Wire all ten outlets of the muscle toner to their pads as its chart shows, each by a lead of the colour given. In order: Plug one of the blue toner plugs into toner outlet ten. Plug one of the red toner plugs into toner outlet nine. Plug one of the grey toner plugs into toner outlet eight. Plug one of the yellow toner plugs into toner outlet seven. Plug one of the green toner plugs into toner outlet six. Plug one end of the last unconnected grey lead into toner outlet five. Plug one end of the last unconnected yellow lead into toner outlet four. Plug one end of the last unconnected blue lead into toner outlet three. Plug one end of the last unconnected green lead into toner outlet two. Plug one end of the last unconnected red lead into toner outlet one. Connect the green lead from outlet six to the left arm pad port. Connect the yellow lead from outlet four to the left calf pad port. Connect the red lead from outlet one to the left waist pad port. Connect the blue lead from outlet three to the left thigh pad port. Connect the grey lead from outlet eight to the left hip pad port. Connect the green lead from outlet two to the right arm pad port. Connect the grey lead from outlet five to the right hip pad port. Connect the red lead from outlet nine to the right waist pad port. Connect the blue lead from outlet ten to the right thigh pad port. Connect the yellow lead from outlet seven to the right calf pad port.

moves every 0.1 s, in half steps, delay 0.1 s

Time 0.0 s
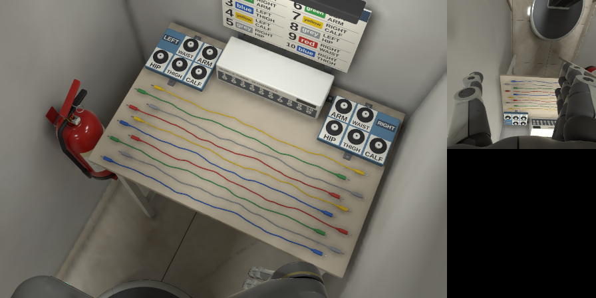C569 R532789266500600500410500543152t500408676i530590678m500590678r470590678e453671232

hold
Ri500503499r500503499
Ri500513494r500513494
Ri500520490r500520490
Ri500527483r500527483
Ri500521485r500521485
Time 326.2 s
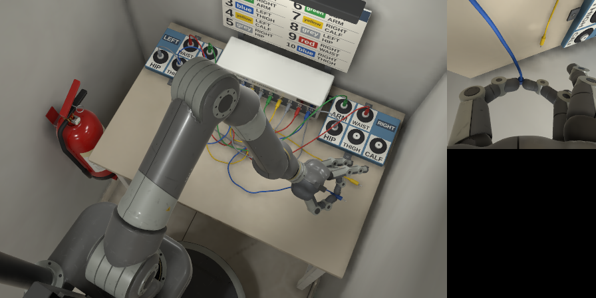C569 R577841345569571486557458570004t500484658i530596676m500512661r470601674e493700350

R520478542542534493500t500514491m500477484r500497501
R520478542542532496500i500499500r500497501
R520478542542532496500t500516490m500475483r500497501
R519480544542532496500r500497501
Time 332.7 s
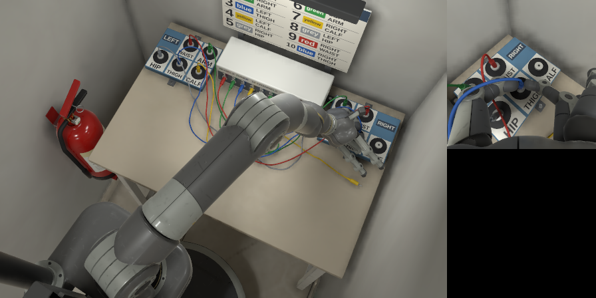C569 R602856396569570516521501402009t500483658i530624657m500514660r470625657e517725345

Rt500512493i500495505m500480488r500495504
Rt500517490i500493506m500474482r500493506
R500502500i500492506m500475483r500492506
R500508500t500516491i500492506r500492506
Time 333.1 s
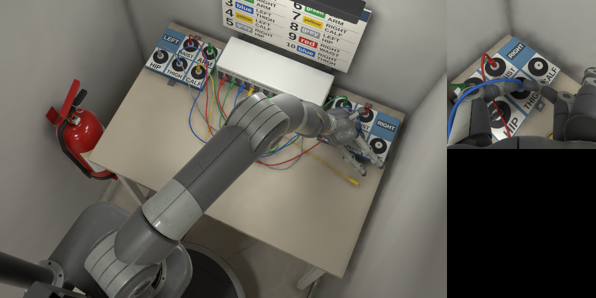C569 R602856396569570516521501402005t500484657i530619662m500512659r470619662e517725345

R498514499i500492506r500492506
R498520499i500492505r500492505
R498524499i500492505r500492505
R498526499i500492505r500492505
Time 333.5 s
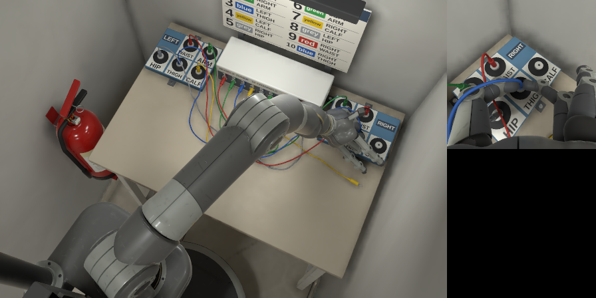C569 R602857396570570516521501402005t500484656i530608669m500512659r470608669e517727346

R500524500i500492505r500492505
R498522499i500493504r500493504
hold
hold
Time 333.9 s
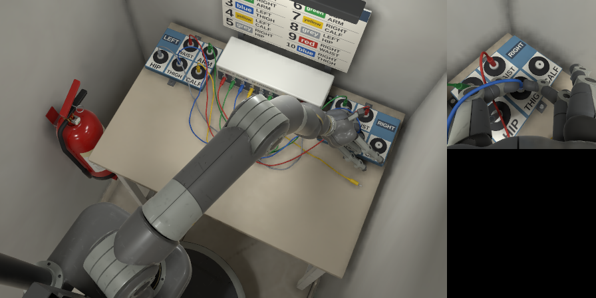C569 R602858396570570516521501402005t500484656i530600674m500512659r470600674e517727346

R497512497t500515492m500475484
R497504497t500510495i500507496m500483490r500507496
R498504499t500501499i500519488m500497497r500519488
R498504499t500495501i500519488m500506500r500521486
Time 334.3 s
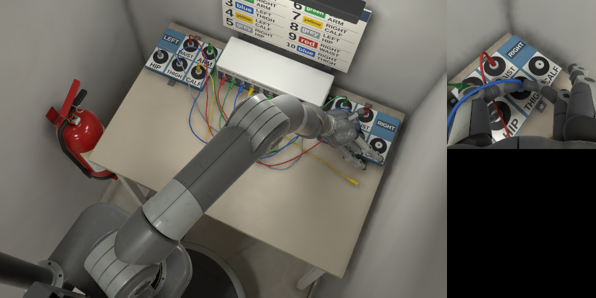C569 R602858396569570516521501402005t500484657i530602673m500512659r470602673e517727346

Rt500495501i500515489m500507501r500518486
Rt500495501i500510492m500507501
Rt500496501i500505496m500504501
Rt500497501i500505496m500501500
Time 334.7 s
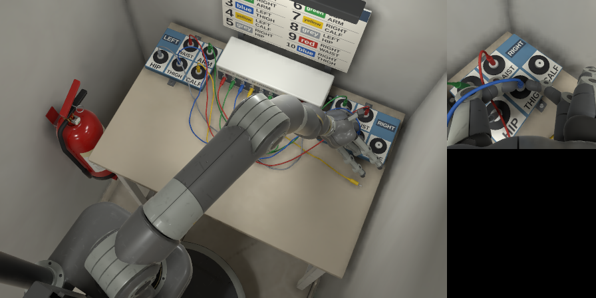C569 R602859396569571516521501402017t500479657i530620661m500519660r470623658e517727346

Ri500503497
Rm500499500
Rt500500501i500502498
R502498501i500504496
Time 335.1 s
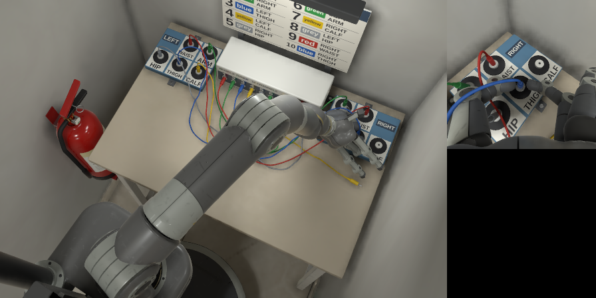C569 R602859396569570516521501402019t500477658i530622660m500519660r470624657e517727346

Rt500501500i500504496
Rt500501500
Rt500502500i500504496
Ri500503497
R497498500t500502499i500502498m500498500r500500501
R496496499t500503498i500500499m500495498r500497503
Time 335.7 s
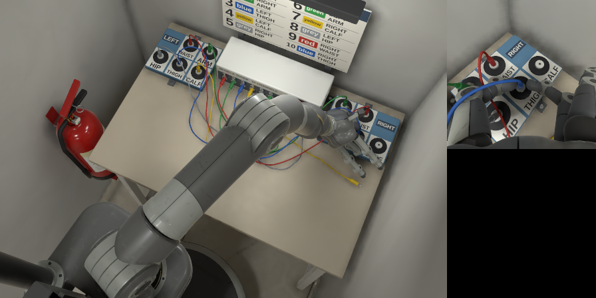C569 R602858396569570516521501402017t500479658i530621660m500519660r470625657e517727346

R487488497t500501499i500503497m500498499r500500501
R478478495i500505496m500501501
R468466492497500500500i500505496r500501499
R460454488493498502500i500505496e479446494
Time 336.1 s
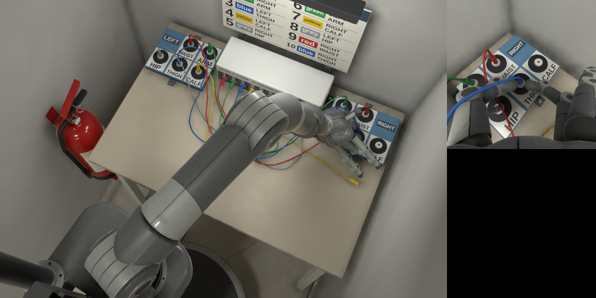C569 R597853395569571515521500402014t500480657i530623659m500517660r470623658e515721345

R461450484487492503500t500499501r500502498
R469450478478486505500
R479458475471482507500
R489466478470480509500e463464511
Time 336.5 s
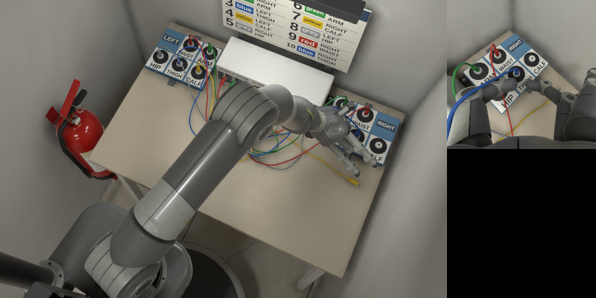C569 R591844391566574512529489405015t500480658i530625657m500518660r470622659e510711344

R498474480470480509500e481474498
R501478480468476507500e517480467
R501482477467474509500e545484441
R503480474467474512500e550488435
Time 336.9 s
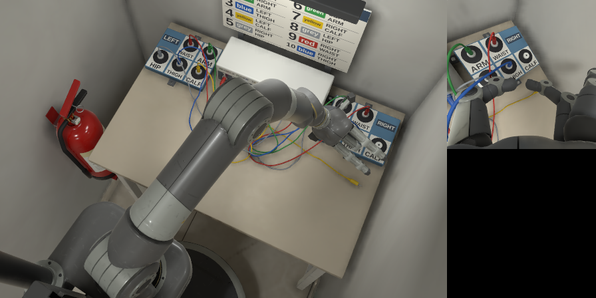C569 R590839386561579505546470417015t500480658i530625657m500518660r470622659e507704342

R503480471465470515500e541492443
R500486472462464515500e534498453
R502492473465460515500
R503496471466460516500
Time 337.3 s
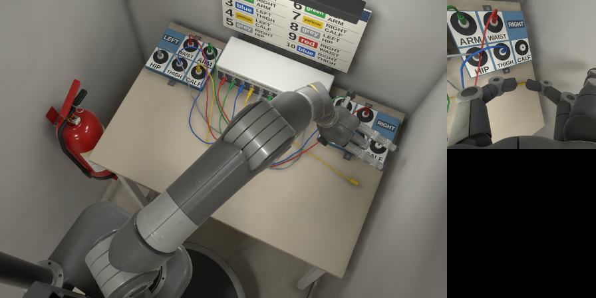C569 R590835380552585496568456442015t500480658i530625657m500518660r470622659e516702330

R504500470466460516500
R503502474469458516500
R505504475472456516500
R506504474476454514500
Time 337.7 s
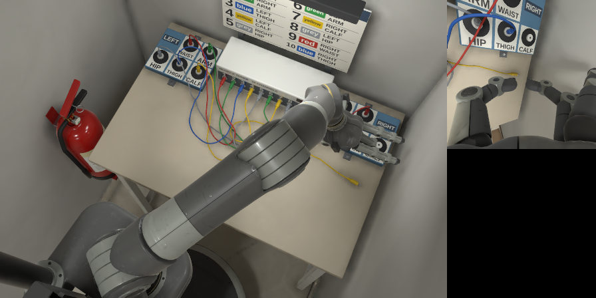C569 R590835374544589490586455478015t500480658i530625657m500518660r470622659e522704322

R506504474479452514500
R506506477479452514500
R505508478481450513500
R508512481486450511500
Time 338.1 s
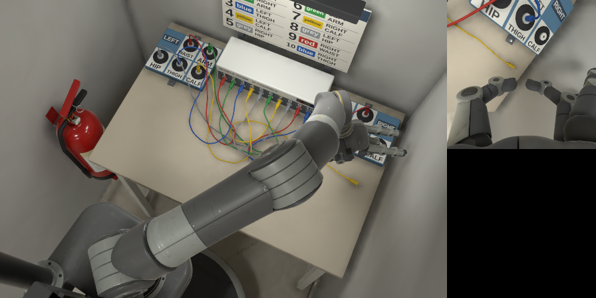C569 R591836369538592490591464519015t500480658i530625657m500518660r470622659e528706314

R511520478488448508500
R509532479489448507500
R510546482491448505500
R508558484493448505500
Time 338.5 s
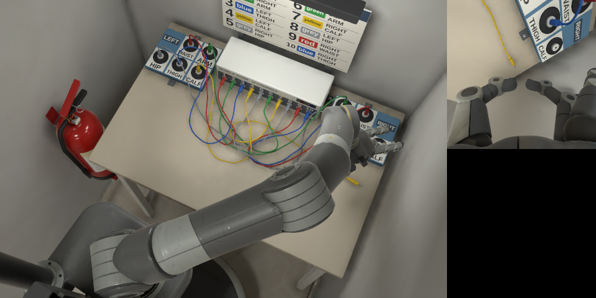C569 R594842364535593496578473557015t500480658i530625657m500518660r470622659e533710304

R508560484495454503500
R509552486496462502500
R505538491497474500500
R501524496500484500500
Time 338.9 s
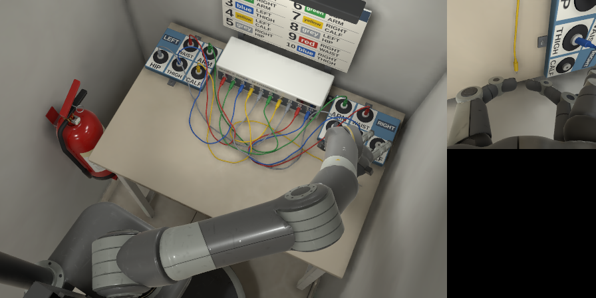C569 R595854361533594503555478580015t500480658i530625657m500518660r470622659e538719298

R501510498
hold
hold
R500500500
R500504500
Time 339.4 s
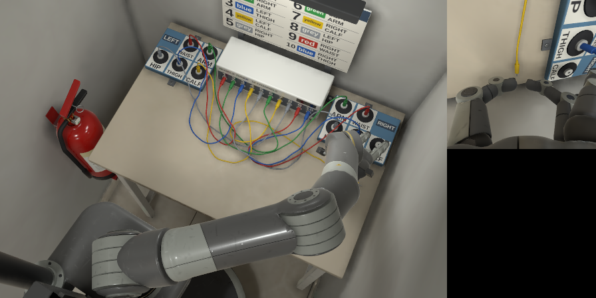C569 R596856361533594505552478583015t500480658i530625657m500518660r470622659e539721296

R501516498498500499500
R504528498
R506538499
R504544501
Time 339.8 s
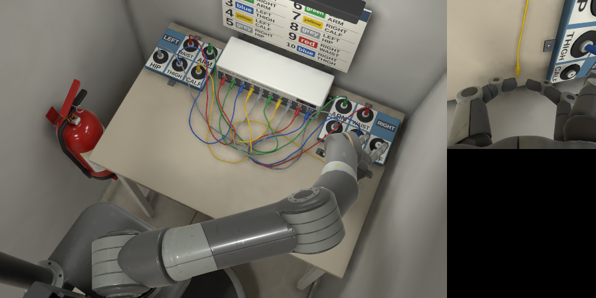C569 R596861361533594504552478583015t500480658i530625657m500518660r470622659e541726298

R502536501
R500524500
R500514500
R500510500t500506500m500495500
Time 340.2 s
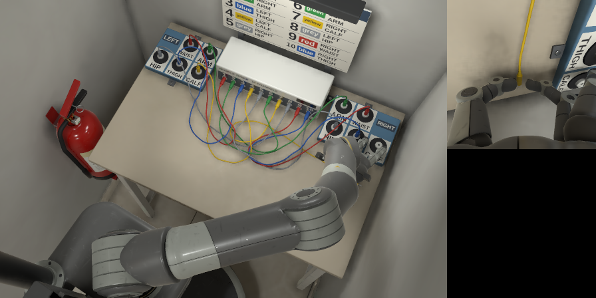C569 R597868361533594504552478583015t500480658i530625657m500518660r470622659e541730300

R500506500
Rt500505500m500495500
R500502500t500504500m500495500
Rm500495500
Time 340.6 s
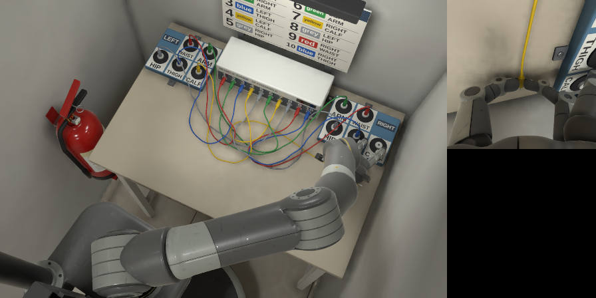C569 R597869361533594504552478583006t500485658i530625657m500513660r470622659e542731300

Rt500501498i500499501m500495497r500502498
Rt500505495i500495504m500488492r500498501
Rt500510493i500493506m500482488r500495504
Ri500493506m500482488r500493506
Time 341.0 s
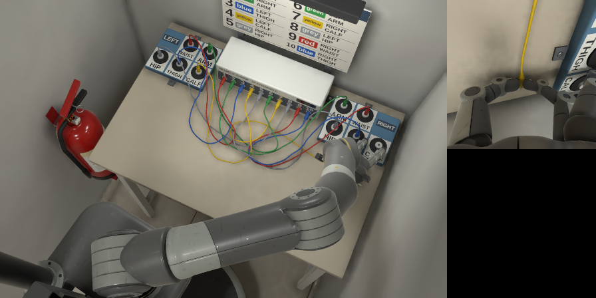C569 R597869361533594504551478583005t500485658i530623658m500512661r470620661e542731300

R500498500t500512493i500492506m500481488r500494504
R500492500i500492506r500495503
R498482499i500492506r500496503
R494474492497502500500i500492505r500492505e496480489
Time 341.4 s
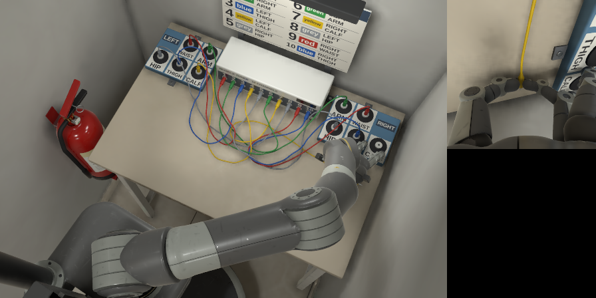C569 R597868361533594505552478583004t500485658i530616664m500512660r470610668e541730299

R487470484498508499500t500508495i500492505m500487492r500493504
R477476471500516500500t500506497i500492505m500491495r500497502
R468486461500520500500i500492505m500490494r500497501
R464498455500522500500t500508495i500492504m500488493
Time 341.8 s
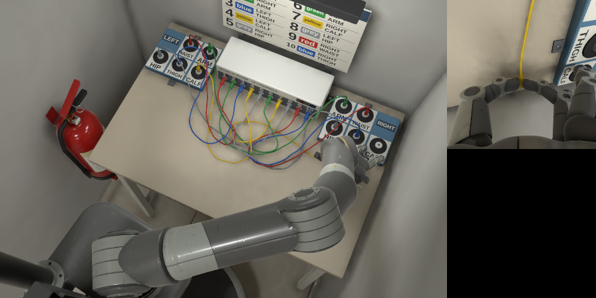C569 R594863357534594502557478579004t500484658i530606671m500512660r470604673e540724298

R466504459499522502500t500509495m500486492r500498501
R476512470499516502500t500510494i500496502m500484491r500496502
R485518483499508502500t500512493i500496502m500483489
R494524492499504502500t500510494i500496502m500485491
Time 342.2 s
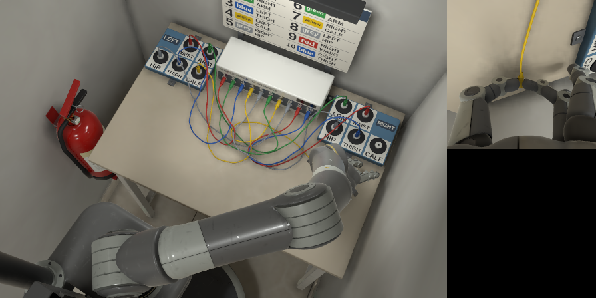C569 R587864348534594497568478570004t500484658i530598675m500512660r470600674e538719298

R498524499t500506496m500491495r500497501
R500518500
R500510500t500504498m500494497r500499500
R500504500t500501499i500501500m500498499r500502499
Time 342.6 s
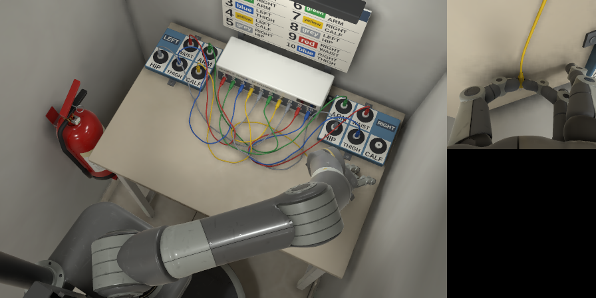C569 R586868348533594496569479569004t500484658i530595677m500512660r470596676e539722300

Rt500499500m500501500
Rt500497500m500503500
Rt500496500m500504500
R500500500t500493500i500508496m500508500r500508496
